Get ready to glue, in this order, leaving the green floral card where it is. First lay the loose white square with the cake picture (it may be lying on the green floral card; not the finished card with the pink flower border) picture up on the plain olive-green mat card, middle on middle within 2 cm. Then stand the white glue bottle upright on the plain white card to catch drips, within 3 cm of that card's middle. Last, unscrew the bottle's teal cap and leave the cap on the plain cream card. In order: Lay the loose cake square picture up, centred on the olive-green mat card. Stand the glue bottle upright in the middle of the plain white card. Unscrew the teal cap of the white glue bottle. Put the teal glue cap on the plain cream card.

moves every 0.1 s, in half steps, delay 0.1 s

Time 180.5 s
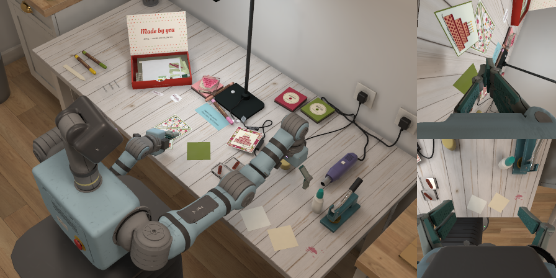C548 R565830502505600504568500427120e521794461 L469864575543551574510415553000e403855492

L489510505533498474507
L489510505541510480508
L493512503543526491500
L494512501543536501500
L493514500539544510500
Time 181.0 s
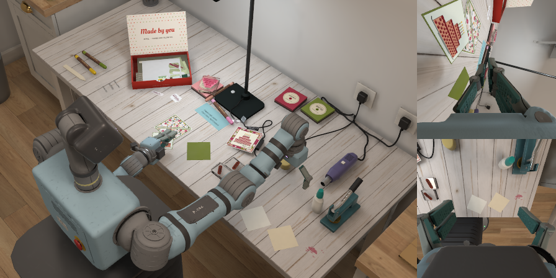C548 R565830502504600504568500427120e521794461 L467867577557517580498403522006e388855491

L494512498533548513503
L494510501524542511500
L494512501515536513500
L497514501511534515500
L497514501508538517500
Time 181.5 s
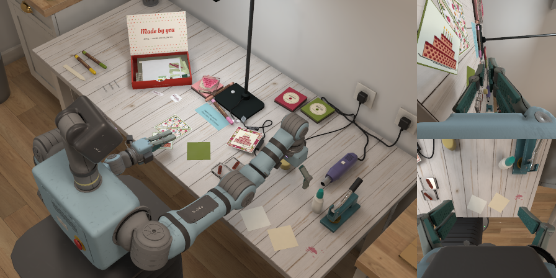C548 R565830502505600504568500427120e521794461 L466869577583508556512401496008e376851505

L494514501505548521504
L493518500499552526500
L492522502493552532500
L491522503487544533500
L489518502482536534500
